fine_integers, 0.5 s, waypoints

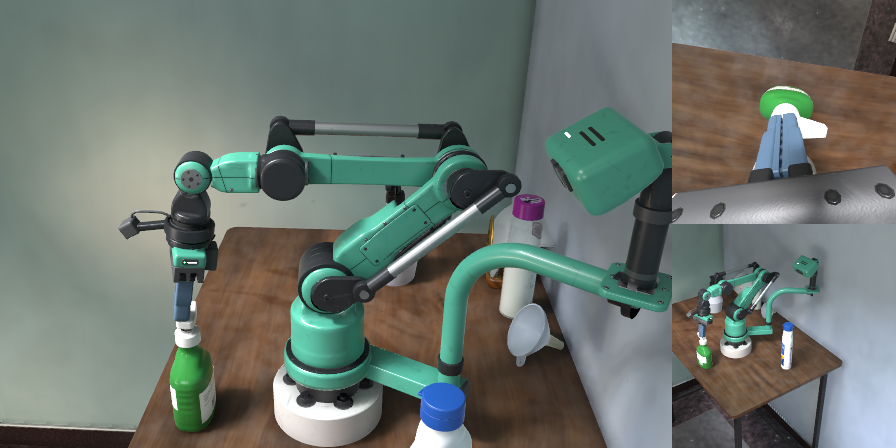R 103 -146 166, 13 -12 -98, -68 -73 0, 0. Camera 615 394 636, -76 -47 -44, -53 85 0
10282,-14629,16578,28547,-11226,2509,0

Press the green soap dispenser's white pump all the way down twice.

10258,-14591,23791,28079,-11018,3346,4389
